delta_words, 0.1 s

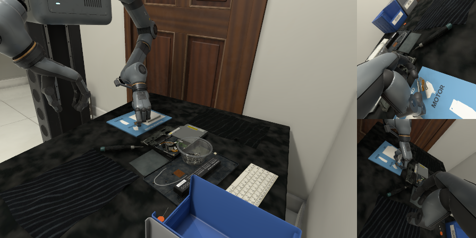R -282 239 532, 1 100 0, 75 -1 66, 27, tips 17 25 124, 26 69 125, 6 69 125, -15 69 121. L -136 429 816, 1 100 0, -38 1 92, 17, tips 17 -23 108, 26 -69 109, 6 -44 68, -13 -42 60. Base. Camera 960, 3 44 90, 100 -7 0

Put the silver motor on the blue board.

R right 0 open 1t500500500i500500500m500500500r500500500 L left 2 down 2 away 4 tipaway 0 close 4t500498500i500503498m500500500r500500500 B500500500
